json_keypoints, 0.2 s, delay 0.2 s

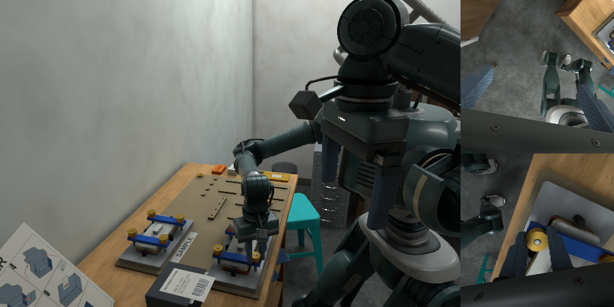R 380 -6 75, 0 0 -100, 99 13 0, 25. L 331 302 435, 0 0 -100, 0 -100 0, 110. Base. Camera 549 628 649, -16 -91 -39, -98 18 -3
{"right": {"points": [380.3, -5.6, 195.4, 358.0, -8.8, 75.3, 402.8, -2.7, 75.4]}, "left": {"points": [331.2, 301.5, 555.0, 331.4, 236.5, 435.1, 331.3, 366.5, 435.0]}, "base": [0.0, 0.0, 0.000]}

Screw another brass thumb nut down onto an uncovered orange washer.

{"right": {"points": [379.5, -6.4, 195.4, 352.1, -18.7, 75.4, 407.2, 5.6, 75.4]}, "left": {"points": [330.9, 301.5, 555.2, 331.0, 236.5, 435.2, 330.9, 366.5, 435.2]}, "base": [-0.1, 0.0, 0.000]}
